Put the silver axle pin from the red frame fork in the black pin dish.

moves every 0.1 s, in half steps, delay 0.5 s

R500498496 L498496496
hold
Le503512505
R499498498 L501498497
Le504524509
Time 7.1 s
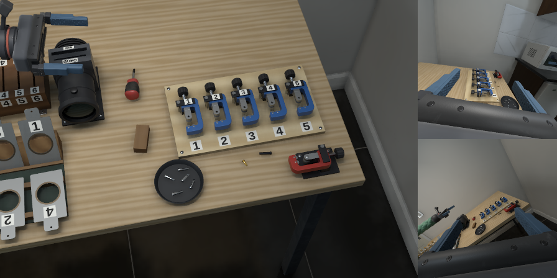C560 R544731308494507600593537503110e567765135 L436731438600507503503501400110e268720380

hold
Le504520507
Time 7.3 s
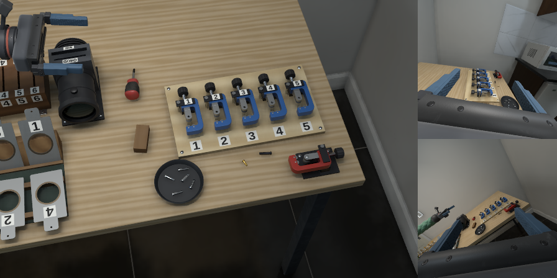C560 R544731308494507600593537503110e567765135 L436731438600507503503501400110e268720380

L498498496
Le506518508
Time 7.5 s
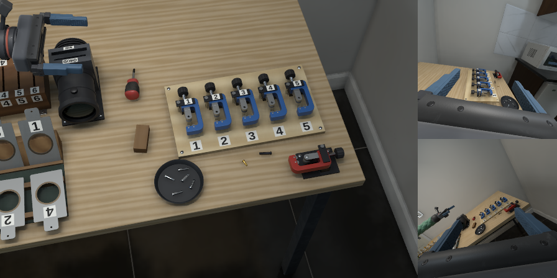C560 R544731308494507600593537503110e567765135 L436731438600507503503501400110e268721380

hold
Le504518507
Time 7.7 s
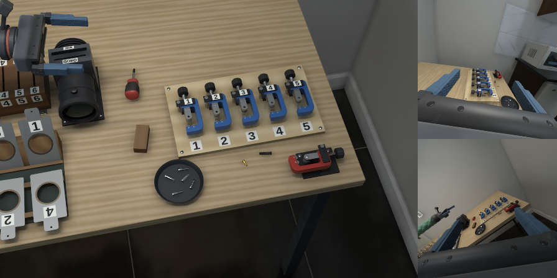C560 R544731308494507600593537503110e567765135 L436731438600507503503501400110e268722380

hold
Le504516507
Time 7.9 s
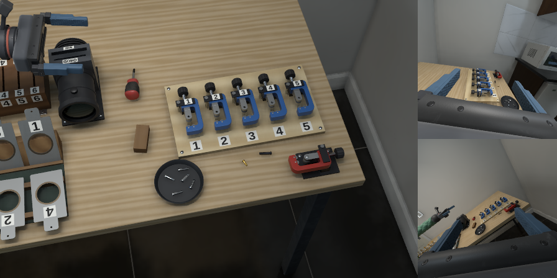C560 R544731308494507600593537503110e567765135 L436731438600507503503501400110e268724380

hold
hold
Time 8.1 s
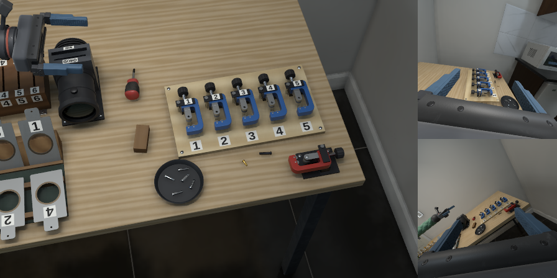C560 R544731308494507600593537503110e567765135 L436731438600507503503501400110e268725380

Le504514509
hold
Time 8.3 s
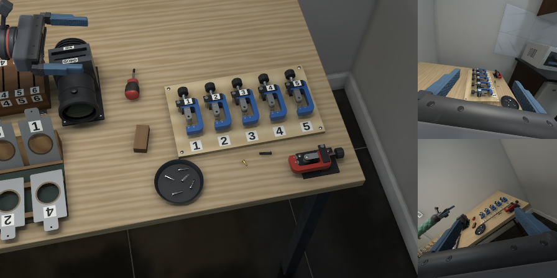C560 R544731308494507600593537503110e567765135 L436731438600507503503501400110e268727381

Le504514509
hold
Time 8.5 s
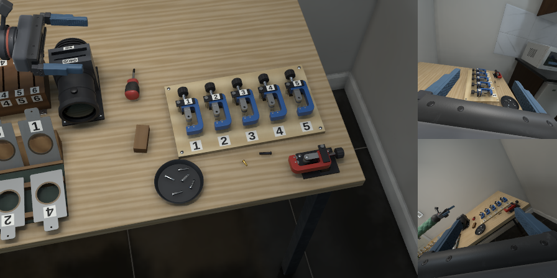C560 R544731308494507600593537503110e567765135 L436731438600507503503501400110e268728381

Le506512508
hold
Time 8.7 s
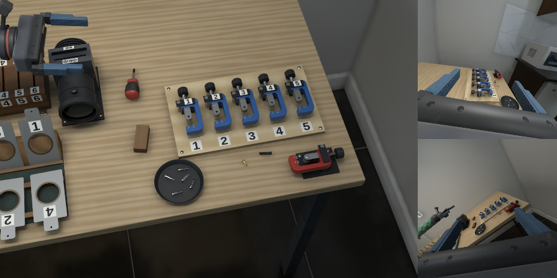C560 R544731308494507600593537503110e567765135 L436731438600507503503501400110e268728381

Re502508504 Le505514506
hold
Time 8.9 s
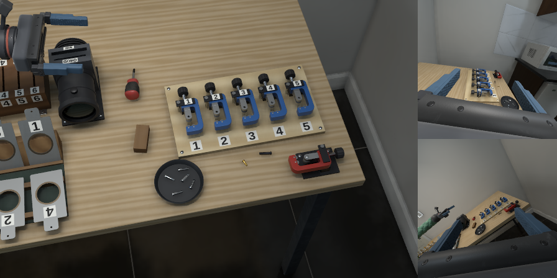C560 R544731308494507600593537503110e567765135 L436731438600507503503501400110e268730381

hold
Re502506504 Le505512506
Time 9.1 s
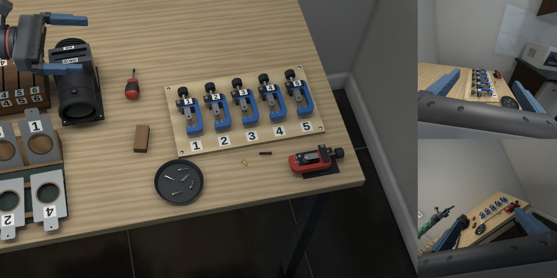C560 R544731308494507600593537503110e567765135 L436731438600507503503501400110e268731381

hold
Le507512505
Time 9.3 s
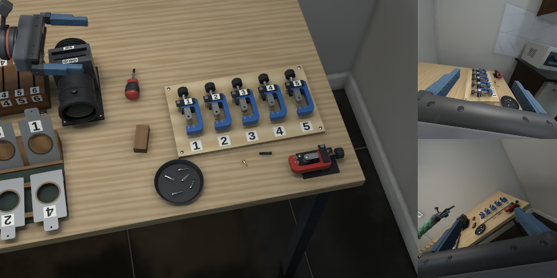C560 R544731308494507600593537503110e567766135 L436731438600507503503501400110e268732381

hold
Re502508508 Le505512506
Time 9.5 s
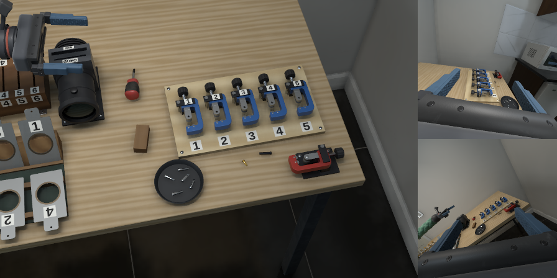C560 R544731308494507600593537503110e567765135 L436731438600507503503501400110e268733381

hold
Re500506504 Le505512506
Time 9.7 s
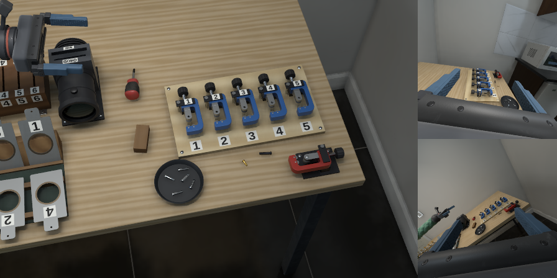C560 R544731308494507600593537503110e567765135 L436731438600507503503501400110e268734381

Re502498504
hold
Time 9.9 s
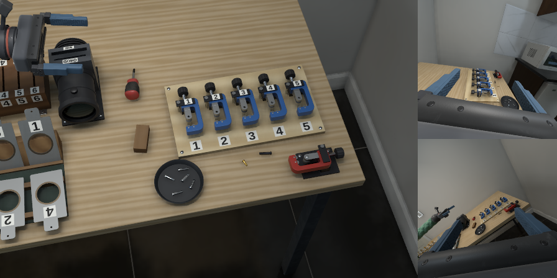C560 R544731308494507600593537503110e567766135 L436731438600507503503501400110e268735381

hold
hold
